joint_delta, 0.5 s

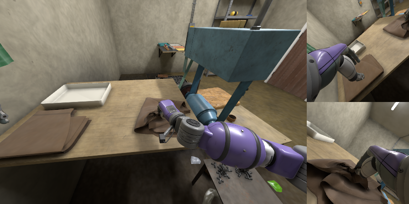R joints 86 42 -74 121 -7 -59 75, 579 -33 69, 58 20 -79, 75 25 61, 0, tips 11 44 122, 17 55 125, 4 57 126, -12 49 121. L joints 122 119 -69 128 100 -58 4, 366 422 209, 16 -2 -99, -98 13 -16, 40, tips 15 -19 125, 21 -74 125, 4 -74 125, -12 -75 122. Torso joints 327. Base. Head 0 37. Camera 200 0 421, 80 0 -60, 0 -100 0

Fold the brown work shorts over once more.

R538604496464593730454500t507523488i502483493m501490495r500500500 L500500500500500500500501t500500500 B500500500
